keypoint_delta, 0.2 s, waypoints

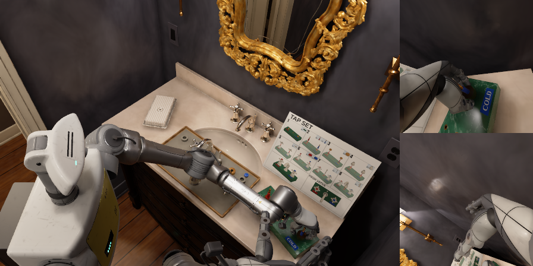R 182 600 288, 50 13 85, 86 3 -51, 104, tips 9 -10 133, 25 112 135, 7 113 135, -11 113 131. L 392 1215 565, -1 100 -1, -98 -1 19, 34, tips 14 -25 134, 26 -76 135, 7 -76 135, -11 -45 61. Base. Camera 1288, 0 74 67, 100 1 0

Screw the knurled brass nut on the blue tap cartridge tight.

R500500500501500499501501499 L500501498507501476496500526t500500500i500500499m500500500r500500500 B500500500
